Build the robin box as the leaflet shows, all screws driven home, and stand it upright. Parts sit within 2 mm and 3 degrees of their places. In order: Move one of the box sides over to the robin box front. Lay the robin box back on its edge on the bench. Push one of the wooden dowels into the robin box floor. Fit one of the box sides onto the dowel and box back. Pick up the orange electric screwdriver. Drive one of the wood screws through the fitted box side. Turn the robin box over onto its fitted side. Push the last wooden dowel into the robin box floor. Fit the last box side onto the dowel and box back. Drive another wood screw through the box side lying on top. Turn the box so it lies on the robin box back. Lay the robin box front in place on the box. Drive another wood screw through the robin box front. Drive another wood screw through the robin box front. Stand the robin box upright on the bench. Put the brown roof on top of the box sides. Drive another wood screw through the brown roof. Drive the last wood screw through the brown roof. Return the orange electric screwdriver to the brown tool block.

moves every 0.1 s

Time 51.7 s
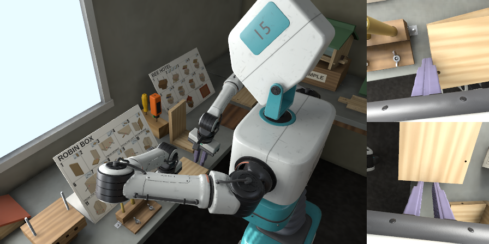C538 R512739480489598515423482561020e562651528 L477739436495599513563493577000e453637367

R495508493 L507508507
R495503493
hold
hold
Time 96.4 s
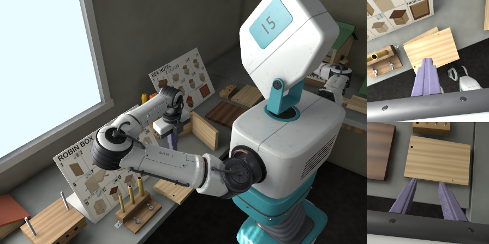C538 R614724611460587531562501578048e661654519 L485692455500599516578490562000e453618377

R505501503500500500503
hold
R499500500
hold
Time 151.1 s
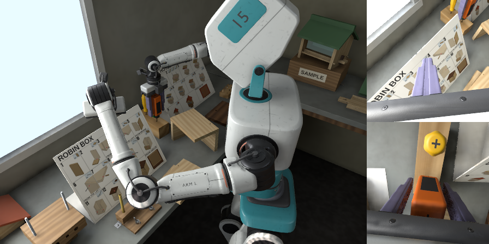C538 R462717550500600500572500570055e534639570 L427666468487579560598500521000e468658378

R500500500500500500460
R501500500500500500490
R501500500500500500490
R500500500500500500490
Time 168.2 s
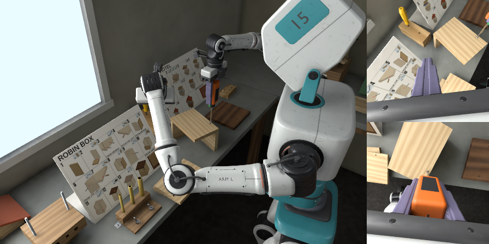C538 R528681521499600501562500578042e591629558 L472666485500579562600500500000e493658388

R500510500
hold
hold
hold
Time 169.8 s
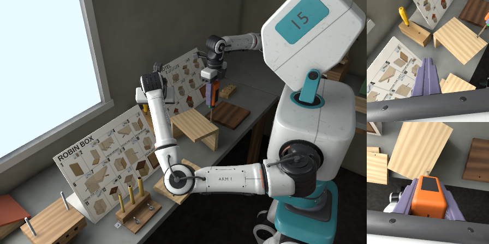C538 R528682521499600501562500579042e591629559 L472666485500579562600500500000e493658388

R500509500
hold
R501510499
hold
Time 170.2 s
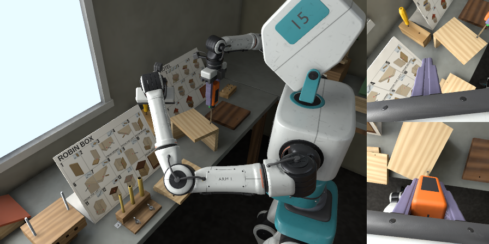C538 R528682521499600501562500579042e591629559 L472665485500579562600500500000e493658388

hold
R500509500
R500509500
hold
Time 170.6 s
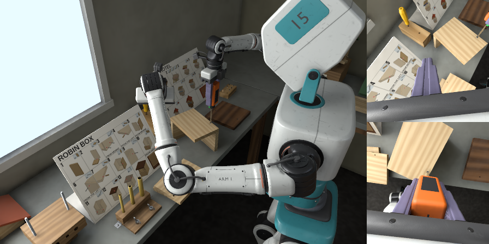C538 R528683521500600501562500579042e591630559 L472666485500579562600500500000e493658388

R501510500
hold
hold
R500510500
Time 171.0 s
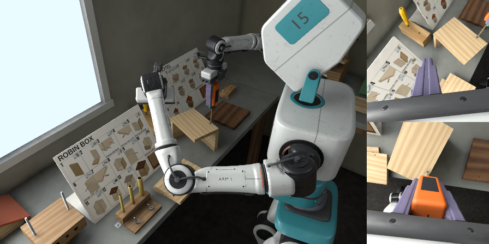C538 R528683521499600501561500579042e591630559 L472665485500579562600500500000e493658388

hold
R500511499
hold
hold
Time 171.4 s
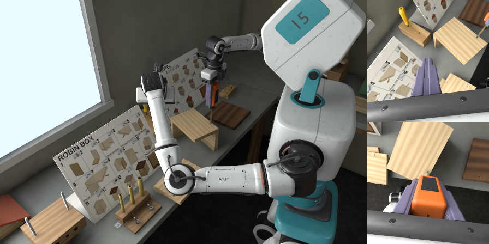C538 R528683520500600501561500579042e591630559 L472665485500579562600500500000e493658388

hold
R501510500
R501511500
hold
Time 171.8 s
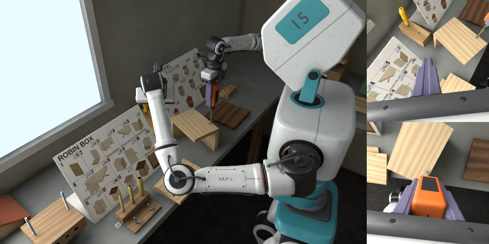C538 R528683521499600501561500579042e591630559 L472665485500579562600500500000e493658388

hold
hold
hold
hold
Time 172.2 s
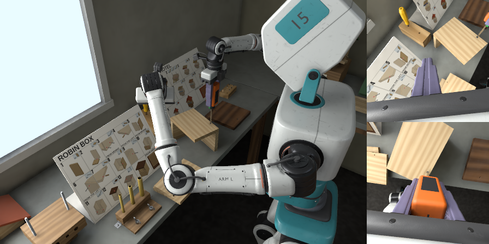C538 R528684521499600501561500579042e591630559 L472665485500579562600500500000e493658388

R500511500
hold
hold
hold
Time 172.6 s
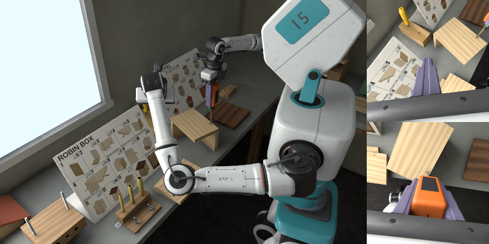C538 R528684521500600501561500579042e591630559 L472665485500579562600500500000e493658388

R501511500
hold
hold
R500511500
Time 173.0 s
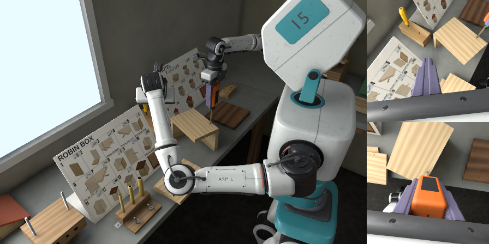C538 R528684521499600501561500579042e591630559 L472665485500579562600500500000e493658388

hold
hold
R501511500
hold
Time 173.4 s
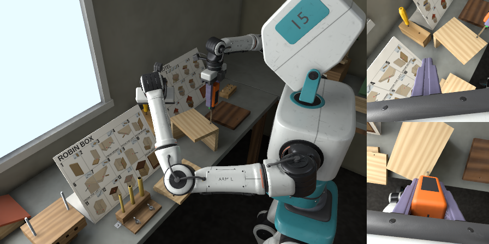C538 R528684521499600501561500579042e591630559 L472665485500579562600500500000e493658388

hold
R500511500
hold
hold
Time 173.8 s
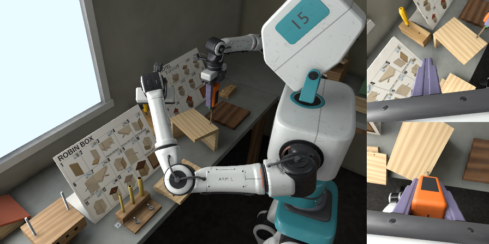C538 R528684521499600501561500579042e591630559 L472665485500579562600500500000e493658388

hold
R501511500
hold
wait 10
R500502500
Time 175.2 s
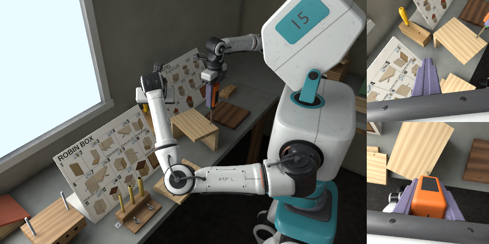C538 R528684521499600501561500579042e591630559 L472665485500579562600500500000e493658388

R500492500
R500479500
R501469499
R500472499
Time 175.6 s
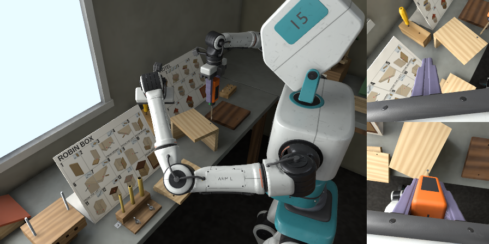C538 R528677521500600499562500578042e591627558 L472666485500579562600500500000e493658388

R499481500e500487496
R499490501e501490497
R500496500
hold
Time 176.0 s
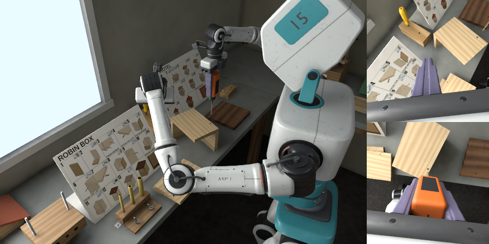C538 R528671521500600499562500578042e591624557 L472666485500579562600500500000e493658388

hold
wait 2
B498500495
B493500481
B485501463
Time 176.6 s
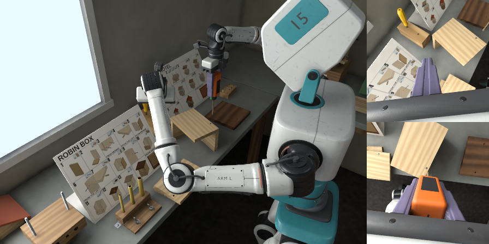C538 R531672522501600500564500577042e595624556 L474666488502579562600500497000e493658390

R503499501 L503499501 B479501450
L503499501 B477501445
B479501450
B484501463
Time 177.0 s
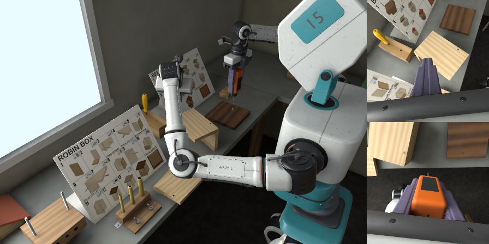C538 R556672528500600499575501566042e624624552 L494666504511579560598500481000e496658404

B492500481
L498500499
R498500500 L497501499
hold
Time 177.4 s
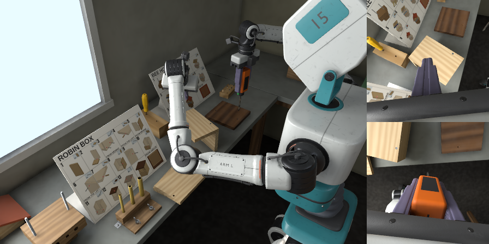C538 R560672529500600499578500563042e630624550 L498666506513579560598500478000e497658406

hold
hold
hold
hold
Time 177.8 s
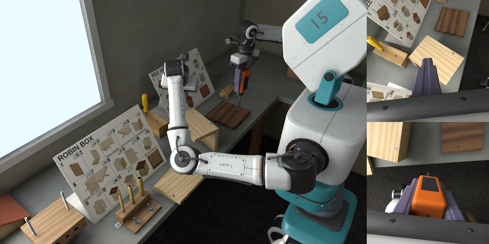C538 R560672529500600499578500563042e629624550 L498666506513579560598500478000e497658406

L505498493500502495500
L511495486499504490500
L517493478498506484500
L522490473497508479500
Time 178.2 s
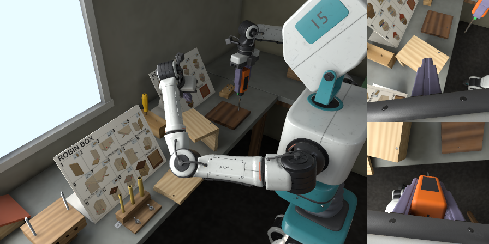C538 R560672529500600499578500563042e630624550 L504663498532576557594481472000e497659404

L526488470495509475500e498500493
L528487470493510473500e496492491
L527486471491510474500e497492494
L526485473489510474500e498491498
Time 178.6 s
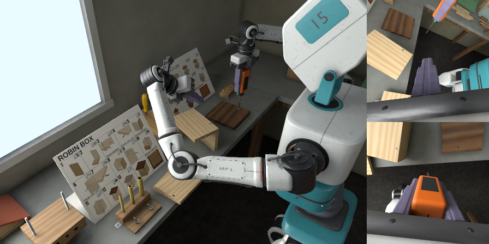C538 R560672529500600499578500563042e630624550 L515657485567562541574443464000e496658401

L526486476487510474500e499491499
L524486477486509475500e500496504
L523486479485509476500e501498504
L522487481485510477500
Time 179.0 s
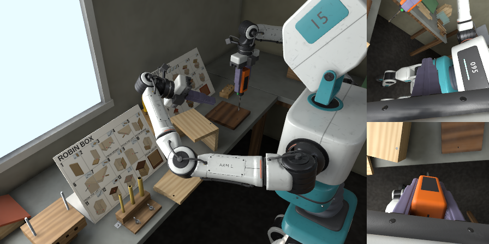C538 R560672529500600499578500563042e629624550 L525651475591538518542414473000e495655401

L521488484484510478500
L520490486482510478510
L518490487482510479507
L516491487482510479520
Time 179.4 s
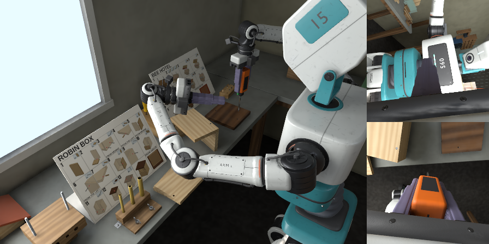C538 R560672529500600499578500563042e629624550 L534646469600509497509400495003e498661406

L515493490481511480500
L513494492481512481536e508519506
L512495494481511481500e507520502
L511496494480511481525
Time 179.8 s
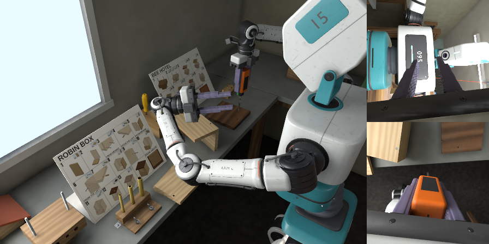C538 R560672529500600499578500563042e630624550 L539644465595476482481405527049e501671408

L510498496480512481500
L509500498480513482500
L508501500481513482500
L507502501481513483500
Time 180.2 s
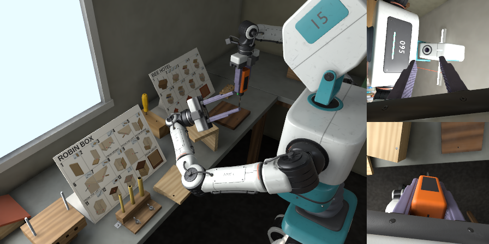C538 R560672529500600499578500563042e629624550 L543644465580445477466427559050e506682407

L506504502480513483500
L505506503481513482500
L504508505481514482500
L503509507482514483500
